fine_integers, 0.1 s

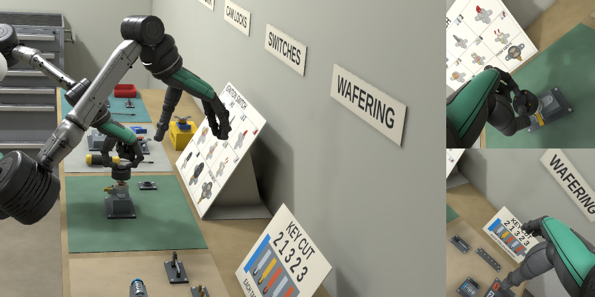R 457 -434 360, 0 0 -100, 100 0 0, 96, tips 15 -12 123, 21 106 124, 4 106 125, -13 107 122, -28 104 102. L 501 64 107, 0 1 -100, -97 23 0, 10, tips 18 -29 107, 18 -63 108, 6 -45 64, -10 -42 57, -22 -41 52. Base. Camera -86 -1634 762, 43 85 -31, 90 -44 7
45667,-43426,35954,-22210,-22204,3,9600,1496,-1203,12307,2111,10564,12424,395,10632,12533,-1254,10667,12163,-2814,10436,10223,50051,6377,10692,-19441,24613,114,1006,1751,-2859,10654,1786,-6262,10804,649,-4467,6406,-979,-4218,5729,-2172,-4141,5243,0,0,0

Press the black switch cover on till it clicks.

45644,-43381,36019,-22213,-22211,-6,9600,1492,-1200,12307,2112,10562,12425,393,10631,12533,-1256,10666,12164,-2815,10434,10224,50039,6338,10369,-19419,24639,83,0,1792,-2957,10514,1801,-5818,10624,651,-4475,6407,-985,-4237,5712,-2102,-4059,5220,12,-12,-4
